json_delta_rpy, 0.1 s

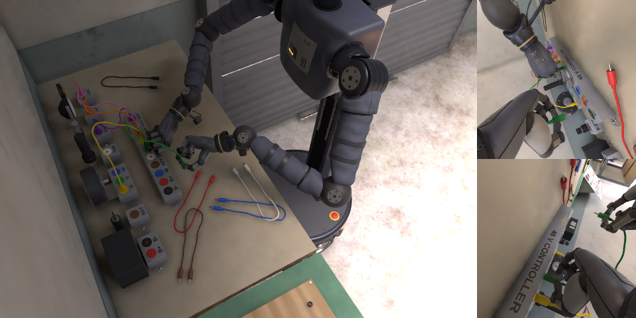R 636 -95 65, 90 -25 -36, 26 96 0, 5, tips 13 34 105, 18 63 109, 6 45 63, -10 43 56, -22 42 51. L 577 80 128, 89 27 -36, -29 96 0, 1, tips 18 -34 106, 19 -56 108, 7 -45 62, -10 -43 56, -22 -42 51. Base. Camera 751 811 1214, -26 -51 -82, -89 46 0

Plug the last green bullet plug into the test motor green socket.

{"right": {"position": {"x": -11.0, "y": 3.1, "z": 11.1}, "rotation": {"roll": -0.2, "pitch": -0.5, "yaw": 0.0}, "grip": 0.06, "thumb": {"thumb_x": 1.3, "thumb_y": -0.6, "thumb_z": 0.6}, "middle": {"middle_x": 0.0, "middle_y": -0.5, "middle_z": 2.9}, "ring": {"ring_x": 0.0, "ring_y": -1.0, "ring_z": 2.2}, "little": {"little_x": -0.2, "little_y": -0.5, "little_z": 1.5}}, "left": {"position": {"x": 9.2, "y": -4.6, "z": 23.5}, "rotation": {"roll": -0.3, "pitch": -0.1, "yaw": 0.0}, "grip": 0.00}}
